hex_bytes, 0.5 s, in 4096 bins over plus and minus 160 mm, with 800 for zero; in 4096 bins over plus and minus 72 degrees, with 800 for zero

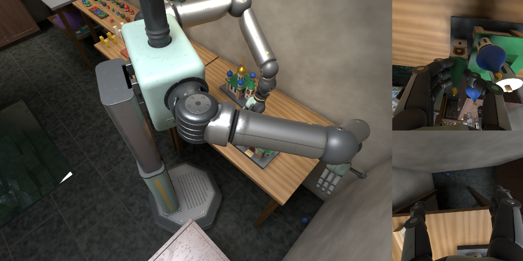R 556 950 377, 14 98 -15, -74 1 -67, 126, tips 0 -76 145, 23 74 147, 0 74 147, -23 74 147. L 218 914 674, -24 96 -16, 68 5 -73, 24, tips 0 20 144, 23 -15 145, 0 -22 147, -23 -15 146. Base. Camera 1865, -4 82 56, 100 5 0

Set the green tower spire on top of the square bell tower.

8008008008008008000008008008008008008008008008008008008007FF8057F6800800800BF78008948148007B97FF80073B8298007CE802800800800
